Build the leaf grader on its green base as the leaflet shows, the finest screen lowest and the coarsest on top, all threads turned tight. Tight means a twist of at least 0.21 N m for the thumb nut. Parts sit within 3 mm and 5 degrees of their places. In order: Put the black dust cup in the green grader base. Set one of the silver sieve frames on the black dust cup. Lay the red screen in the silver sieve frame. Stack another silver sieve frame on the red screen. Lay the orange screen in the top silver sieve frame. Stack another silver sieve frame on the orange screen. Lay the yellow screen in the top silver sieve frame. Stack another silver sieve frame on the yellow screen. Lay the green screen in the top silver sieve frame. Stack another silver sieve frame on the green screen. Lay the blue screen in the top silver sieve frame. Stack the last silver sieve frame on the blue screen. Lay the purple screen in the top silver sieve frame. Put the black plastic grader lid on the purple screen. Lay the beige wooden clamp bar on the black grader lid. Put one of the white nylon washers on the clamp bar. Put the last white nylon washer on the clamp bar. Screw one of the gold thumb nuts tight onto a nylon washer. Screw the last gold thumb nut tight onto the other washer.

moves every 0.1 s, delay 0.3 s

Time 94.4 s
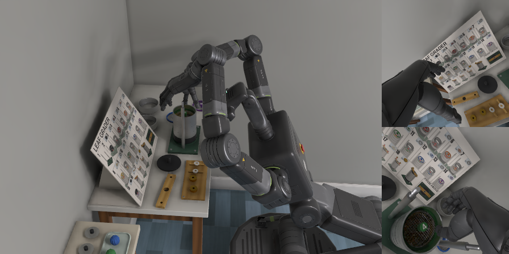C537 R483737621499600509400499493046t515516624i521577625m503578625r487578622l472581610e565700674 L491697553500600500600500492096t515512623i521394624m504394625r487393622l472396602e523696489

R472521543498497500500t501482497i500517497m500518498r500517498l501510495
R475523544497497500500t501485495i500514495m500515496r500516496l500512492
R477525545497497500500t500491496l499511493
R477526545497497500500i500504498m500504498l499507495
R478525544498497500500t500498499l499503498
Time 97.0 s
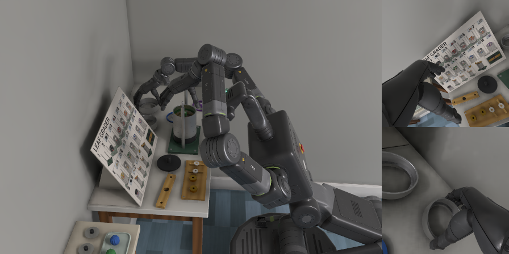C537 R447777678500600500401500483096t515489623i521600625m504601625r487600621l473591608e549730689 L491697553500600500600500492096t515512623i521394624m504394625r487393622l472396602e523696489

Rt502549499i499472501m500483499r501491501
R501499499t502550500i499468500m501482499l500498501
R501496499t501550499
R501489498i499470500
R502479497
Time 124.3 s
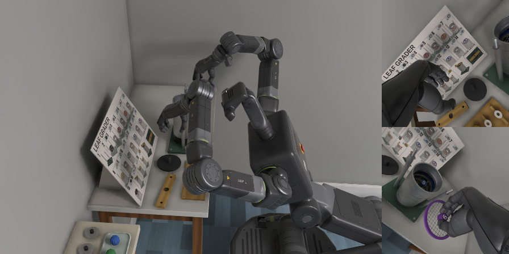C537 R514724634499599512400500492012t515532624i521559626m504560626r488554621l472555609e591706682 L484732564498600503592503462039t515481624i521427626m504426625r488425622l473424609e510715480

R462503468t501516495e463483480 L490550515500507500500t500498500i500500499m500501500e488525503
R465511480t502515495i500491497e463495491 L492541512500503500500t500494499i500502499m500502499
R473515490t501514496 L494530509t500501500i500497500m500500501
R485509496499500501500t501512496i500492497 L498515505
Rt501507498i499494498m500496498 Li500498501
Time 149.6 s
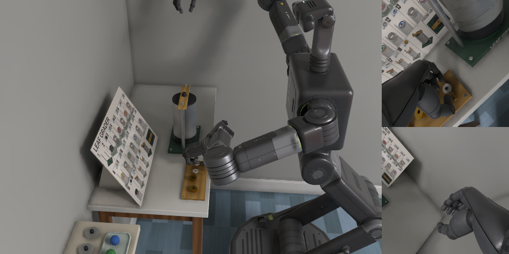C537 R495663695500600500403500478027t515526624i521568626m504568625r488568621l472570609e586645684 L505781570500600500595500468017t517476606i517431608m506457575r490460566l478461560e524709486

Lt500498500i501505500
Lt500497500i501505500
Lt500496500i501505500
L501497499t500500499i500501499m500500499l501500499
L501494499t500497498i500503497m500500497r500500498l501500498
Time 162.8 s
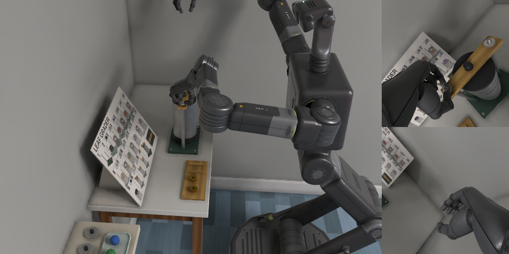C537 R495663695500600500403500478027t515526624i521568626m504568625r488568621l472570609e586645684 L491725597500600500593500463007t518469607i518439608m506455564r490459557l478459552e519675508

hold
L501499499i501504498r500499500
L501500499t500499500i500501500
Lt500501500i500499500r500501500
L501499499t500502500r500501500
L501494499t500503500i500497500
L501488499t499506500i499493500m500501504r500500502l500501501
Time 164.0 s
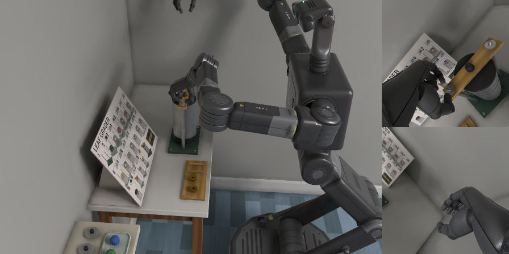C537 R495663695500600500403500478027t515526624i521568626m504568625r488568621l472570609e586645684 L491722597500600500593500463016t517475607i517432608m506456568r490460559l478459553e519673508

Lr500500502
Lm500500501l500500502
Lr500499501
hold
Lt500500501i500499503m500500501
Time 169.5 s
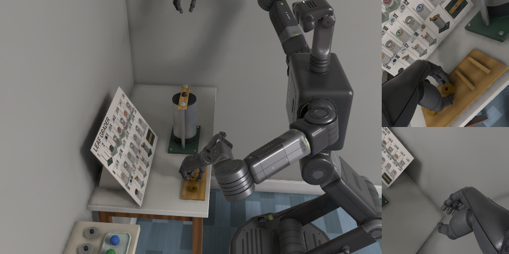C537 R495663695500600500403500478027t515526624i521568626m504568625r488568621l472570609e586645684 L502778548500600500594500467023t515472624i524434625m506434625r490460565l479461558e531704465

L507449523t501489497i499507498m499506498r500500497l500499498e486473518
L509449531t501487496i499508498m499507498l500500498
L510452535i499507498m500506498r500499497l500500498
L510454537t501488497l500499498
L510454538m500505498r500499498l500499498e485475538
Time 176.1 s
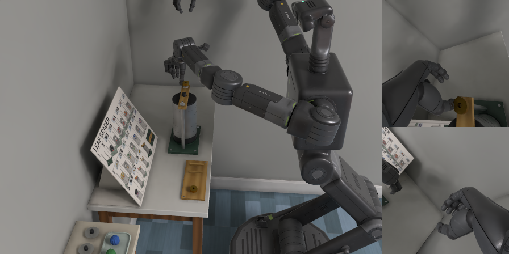C537 R494663695500600500403500478027t515526624i521568626m504568625r488568621l472570609e586645684 L486720641500600500540500408046t514482624i524421625m506421625r490460566l478461560e531677549

hold
Lt507505500
R501498497 L503499498501499500500t507505500 B500500499
R498498494 L502499495t507506500 B500500496
R494498491500499500500 L499499491500498500500 B500500492
R490499488500497500500 L497499488500497500500t507506500 B500500489
R487499485500496500500 L496499485500496500500t507507500 B500500486
R485498482500496500500 L494499482500495500500 B500500483
R483498481500496500500 L493499480500495500500t507508500 B500500480
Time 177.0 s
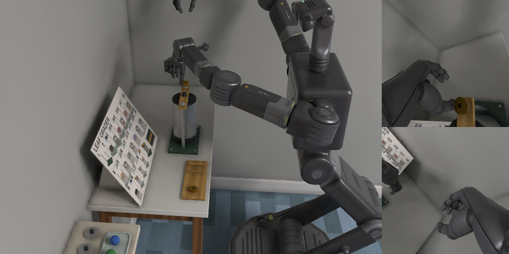C537 R494663695500600500402500479027t515526624i521568626m504568625r488568621l472570609e586645684 L486720641499600501540501408047t515483624i524421625m506421625r490460566l478461560e529677547

R482498479500496500500 L492499478499495500500 B500500479
R481499479500496500500 L492499478499495500500 B500500479
R481498479500495501500 L492499478500494499500t507508500e493495483 B500500479
R482498480501495501500 L493499479500495499500t507509500 B500500480
R484498481500496500500 L494499480500495500500t507509501 B500500482
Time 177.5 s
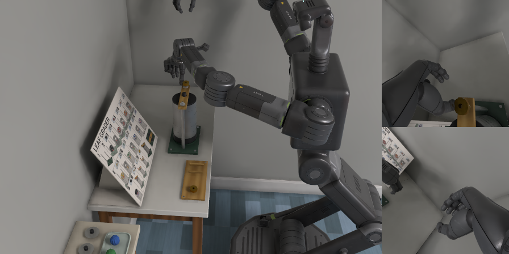C537 R494663695501600500402501478027t515526624i521568626m504568625r488568621l472570609e586643681 L486720641499600500540501408048t515484624i524421625m506421625r490460566l478461560e524676545

R487498484500497500500 L496499483500496500500 B500500485
R490499488500498500500 L497499486500497500500 B500500488
R494499491500498501500 L500499490 B500500492
R498499494 L502499494499498500500t507509500 B500500496
hold
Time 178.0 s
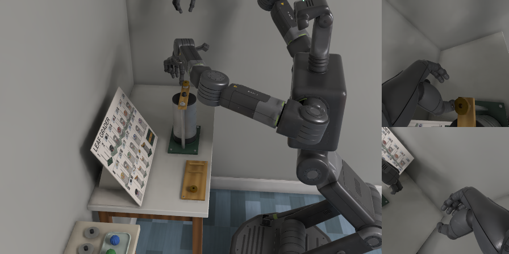C537 R494663695501600500402500478027t515526624i521568626m504568625r488568621l472570609e585642678 L486720641499600501541501409049t515485625i524421625m506421625r490460566l478461560e519674543

L504500498
R502498498
hold
hold
L501498498500500500500
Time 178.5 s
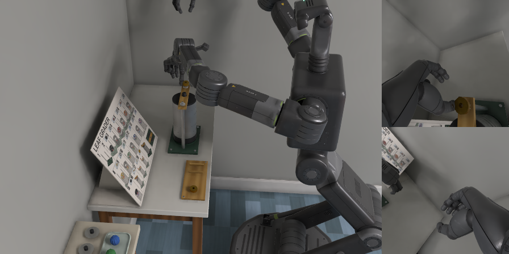C537 R494663695500600500403500478027t515526624i521568626m504568625r488568621l472570609e585643677 L486720641499600500541500409050t515486625i524421625m506421625r490460566l478461560e518674543

hold
L503499499
Lt504506499
L507499503t504505499
L511499507t503504499
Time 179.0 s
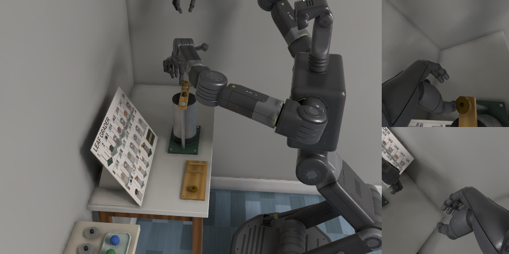C537 R494663695500600500403500478027t515526624i521568626m504568625r488568621l472570609e585643677 L485720641499600500540501409052t517488625i524421625m506421625r490460566l478461560e518674543

L517499509500500499500
L521499508t507502500
L524499502t511502501
L525499495t516504502
L521499487t518511502
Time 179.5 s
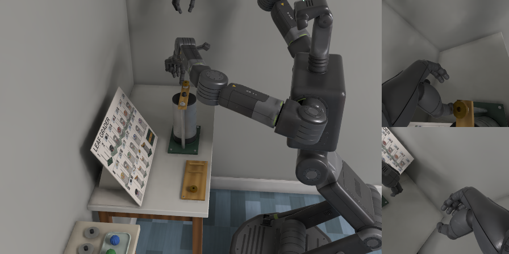C537 R494663695500600500403500478027t515526624i521568626m504568625r488568621l472570609e585643677 L488720643499600500540500408052t508488623i524421625m506421625r490460566l478461560e518674544

L510501479t513517502e492503483
L496499479t501507500e492508485
L489500484t493498500e495507491
L485501492t491495500
L484499499
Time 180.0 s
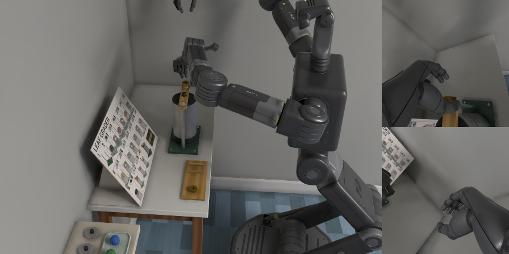C537 R495663695499600500403499478027t515526624i521568626m504568625r488568621l472570609e585643677 L496720639499600500540500408055t524491625i524421625m506421625r490460566l478461560e516673539

L487499506t496495499
L490498511
L497498515t498492499
L503499516t501491500
L512499515t503492500
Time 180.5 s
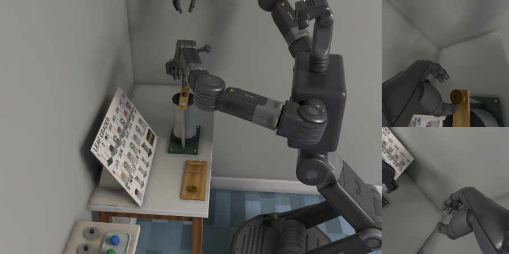C537 R494663695500600500403500478027t515526624i521568626m504568625r488568621l472570609e584643677 L488720638500600500540500409056t514491624i524421625m506421625r490460566l478461560e515676538

L518498510t505493500
L521498502t508497501
L521499493t508503501
L515500485t508507502
L507500481500499500500t505511502e494494482
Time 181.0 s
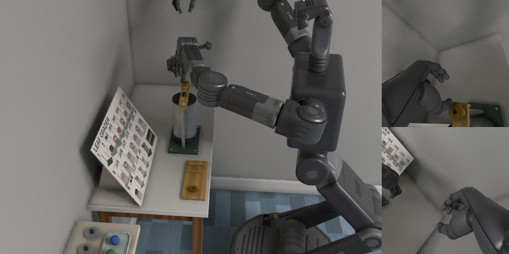C537 R494663695500600500403500478027t515526624i521568626m504568625r488568621l472570609e584643677 L490720644500600500540500408042t510477623i524421625m506421625r490460566l478461560e518676545

L497500480t501512501
L490500483t497512501
L485500489t494508500
L483499497t493503500
L485499505t494500499
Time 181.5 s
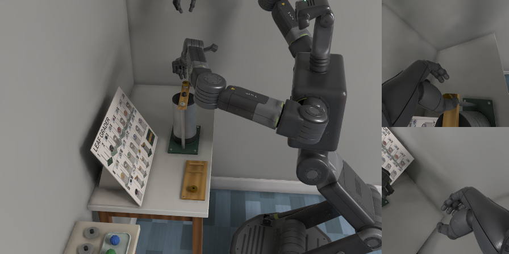C537 R494663695500600500403500478027t515526624i521568626m504568625r488568621l472570609e584643677 L494720638500600500541500409049t522485625i524421625m506421625r490460566l478461560e516674538

L490499511t495497499
L498499515t497496499
L504498516t500493500
L512498513t503493500
L518498509t506493501
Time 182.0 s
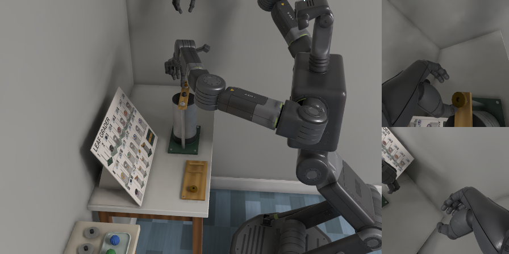C537 R494663695500600500403500478027t515526624i521568626m504568625r488568621l472570609e584643677 L487720639500600500541500409057t512492624i524421625m506421625r490460566l478461560e516676540

L521499502t510495501
L522499495t513500502
L517500486t513507502e494495484
L509501480t509512502e493495481
L498500479t503512501e494497483
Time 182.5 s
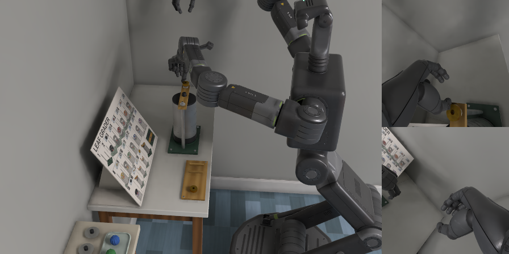C537 R494663695500600500403500478027t515526624i521568626m504568625r488568621l472570609e585643677 L492720644500600500540500408039t509475623i524421625m506421625r490460566l478461560e518676545

L491500482t500510500
L493500490t496505500
Lt494501500
Lt495497499
Lt496496499
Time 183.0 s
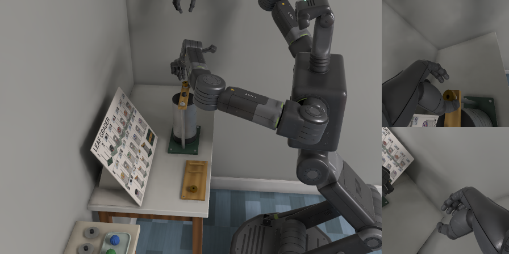C537 R494663694500600500403500478027t515526624i521568626m504568625r488568621l472570609e584643677 L493720636500600500541500409053t521489625i524421625m506421625r490460566l478461560e515674536

Lt497495499
L500498498t498495500
L498498499t498495500
L492498499t498494500
L487499501
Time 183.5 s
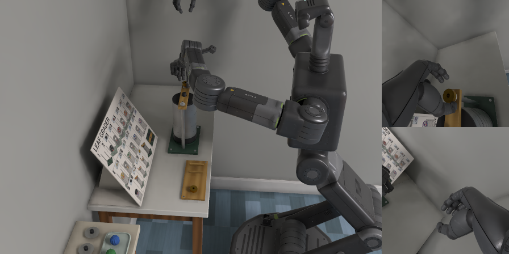C537 R494663695500600500403500478027t515526624i521568626m504568625r488568621l472570609e584643677 L493720636500600500541500409053t516489624i524421625m506421625r490460566l478461560e515674536

L486499506t499493500
L489499512
L497499516t501492500
L504499516
L512499513t504497500
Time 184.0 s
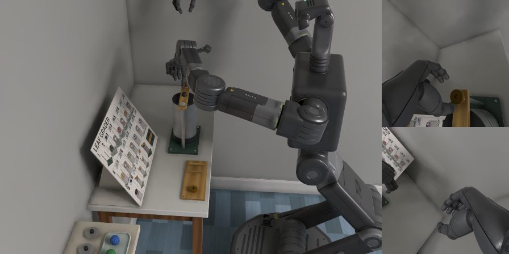C537 R494663695500600500403500478027t515526624i521568626m504568625r488568621l472570609e584643677 L488720638500600500541500409052t512488624i524421625m506421625r490460566l478461560e516676538

L517499508
L520499500t506501500
L519500493t506505501
L514500485t506509501e494494485
L506500481t503511501e494494482
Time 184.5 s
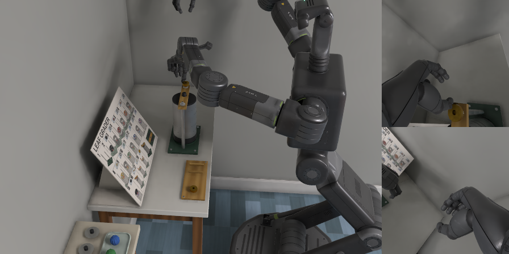C537 R494663695500600500403500478027t515526624i521568626m504568625r488568621l472570609e585643677 L491720644500600500541500409041t512477623i524421625m506421625r490460566l478461560e519676545

L497500480t500512501
L490500483t496511500
L485501488t494509500
L482500496t492504500
L484499505t494500500
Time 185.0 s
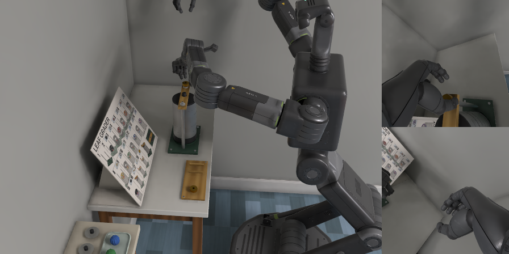C537 R494663695500600500403500478027t515526624i521568626m504568625r488568621l472570609e585642677 L494720638500600500541500409049t522485624i524421625m506421625r490460566l478461560e516674538

L490499511t496497500
L498499515t500495500
L504499515t502493500
L512499513t504493500
L518499509t507492500
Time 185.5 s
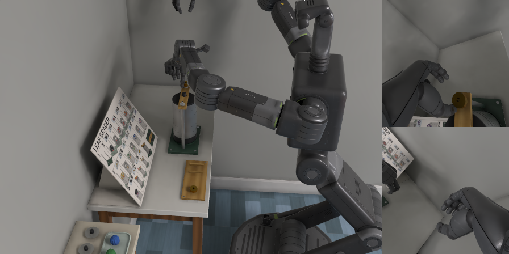C537 R494663695500600500403500478027t515526624i521568626m504568625r488568621l472570609e584643677 L487721639500600500541500409056t512492624i524421625m506421625r490460566l478461560e516676540

L522499502t511495501
L522499494t513501501
L516500485t512508502e494493483
L507500480t506510501
L497500480t500507500
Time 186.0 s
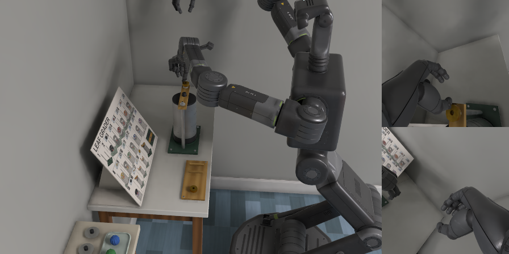C537 R494663695500600500403500478027t515526624i521568626m504568625r488568621l472570609e585642677 L492720644500600500540500408040t512476623i524421625m506421625r490460566l478461560e518676545

L490500484t496504500
L485500491t494502500
L483499497t492500500
L484499505t492497500
L488499511t493494500
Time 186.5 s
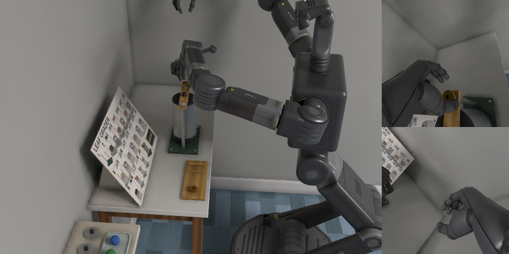C537 R494663694500600500403500478027t515526624i521568626m504568625r488568621l472570609e584643677 L493721637500600500541500409052t522488624i524421625m506421625r490460566l478461560e515674537

L496499516t496493500
L505499516t500494500
L512498513t502495500
L518498508t505497500
L521499501t508500500
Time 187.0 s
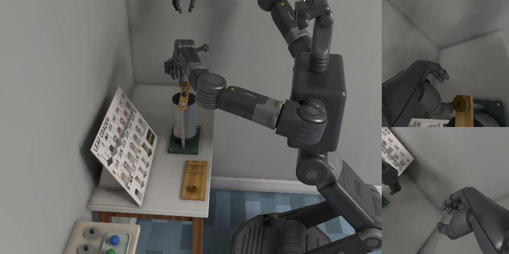C537 R494663695500600500403500478027t515526624i521568626m504568625r488568621l472570609e584643677 L487721641500600500541500409052t509487624i524421625m506421625r490460566l478461560e517677542

L521499493t510504501
L515500485t510510501e494494485
L507500480t507513502e493495483
L497500479t502513501e494497483
L491500482t498511501
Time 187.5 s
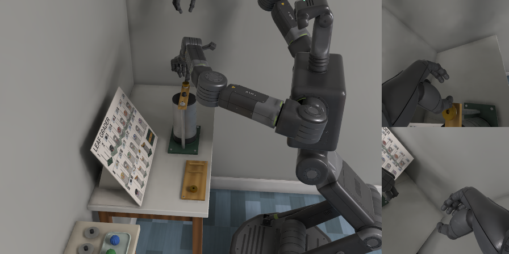C537 R494663695500600500403500478027t515526624i521568626m504568625r488568621l472570609e585643677 L494720643500600500540500409040t515475623i524421625m506421625r490460566l478461560e518675543

L493499490t497506500
Lt496502500
Lt496497500
Lt497495500
hold
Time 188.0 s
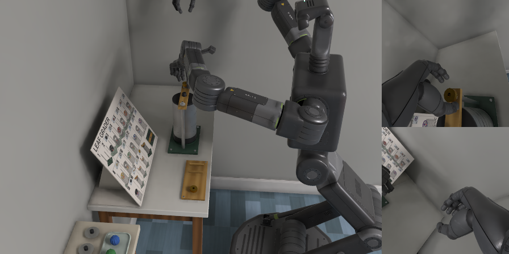C537 R494663694500600500403500478027t515526624i521568626m504568625r488568621l472570609e584643677 L493721636500600500541500409055t518491625i524421625m506421625r490460566l478461560e515674536

Lt499496500
Lt499496499
Lt499496499
L500498499t499495499
Lt499495500
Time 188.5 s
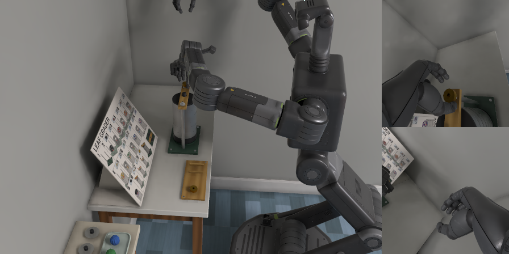C537 R494663695500600500403500478027t515526624i521568626m504568625r488568621l472570609e584643677 L493721636500600500541500409053t515488625i524421625m506421625r490460566l478461560e515674536

hold
Lt499494500
hold
L496498499t499494500
L489498499t498493500
L485499503
L485499508
L492499514t500491499
L500499517
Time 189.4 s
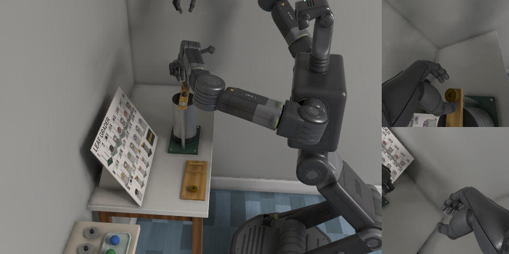C537 R494663695500600500403500478027t515526624i521568626m504568625r488568621l472570609e584643677 L491721636500600500541500409053t516489625i524421625m506421625r490460566l478461560e515675536

L508499515t502497499
L515498510t504500500
L518498503t504503500
L520499496t505505501
L516500488t505508501
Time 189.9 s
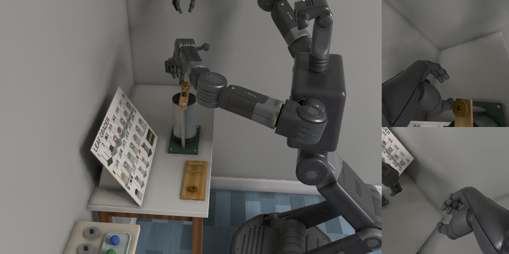C537 R494663695500600500403500478027t515526624i521568626m504568625r488568621l472570609e584643677 L488721643500600500541500409043t512479623i524421625m506421625r490460566l478461560e518677545

L510500482t503511502e494493482
L501500479t500512501
L493500479t497512501
L491500485t496508500
Lt495504500
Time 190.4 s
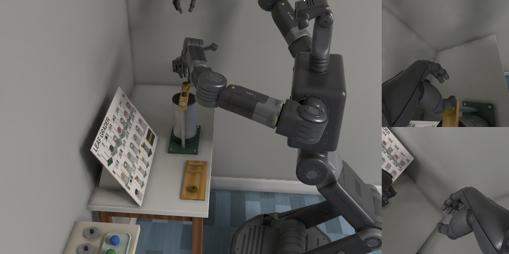C537 R494663695500600500403500478027t515526624i521568626m504568625r488568621l472570609e585643677 L495721642500600500541500409042t520478623i524421625m506421625r490460566l478461560e517674541

Lt498498500
Lt499496500
Lt500495500
Lt500496500
Lt500499500
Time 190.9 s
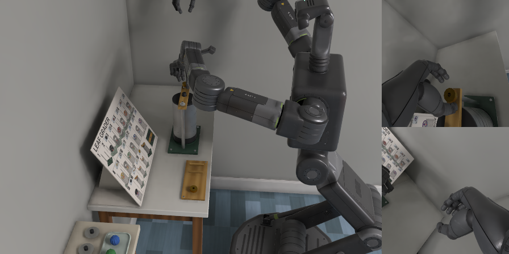C537 R494663695500600500403500478027t515526624i521568626m504568625r488568621l472570609e584643677 L493721636500600500541500409055t515491624i524421625m506421625r490460566l478461560e515674536

L502499494i500505500m500505500
L505499488
L505499487500489500500i500505500
L503499492500471500500t500499500i499500500m500499500
L502499497500458500500t501484498i499506499m500506499r500500499l501500499e507491516
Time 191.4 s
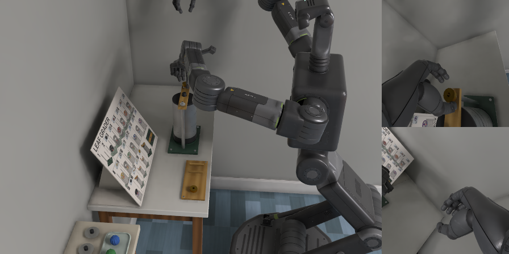C537 R494663695500600500403500478027t515526624i521568626m504568625r488568621l472570609e584643677 L493721636500600500541500409052t515488625i524422625m506421625r490460566l478461560e515674535

L502499500500452500500t500495500i500502500m500503500r500499500l501500500e509502527
L501499500500450500500t500495500e512509536
L500498499500448500500t500493499i500503500m500503500e517508543
L501499498500457501500t502476494i499510498m499510497r500500497l500500498
L502500498499476501500t499500500i500499500m500500501r500501500l499500500
